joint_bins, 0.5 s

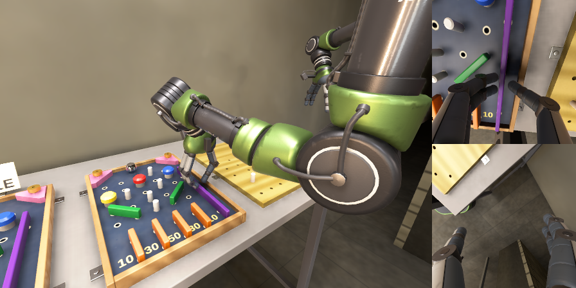R joints -14 74 2 10 -115 15, 684 -51 185, 0 0 -100, 100 0 0, 126, tips 0 -75 146, 12 74 147, -12 74 147. L joints 47 -4 107 39 -109 87, 362 432 39, -1 4 -100, 54 -84 -4, 16, tips 0 15 144, 12 -18 146, -12 -17 146. Torso joints 723. Base. Camera -129 412 336, 93 -5 -36, -5 -100 0

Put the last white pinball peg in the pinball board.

128 128 128 128 128 128 255 128 128 128 128 128 128 128 128 128 79 111 155 132 149 175 42 128 129 129 128 127 129 128 127 129 128 128 128 128
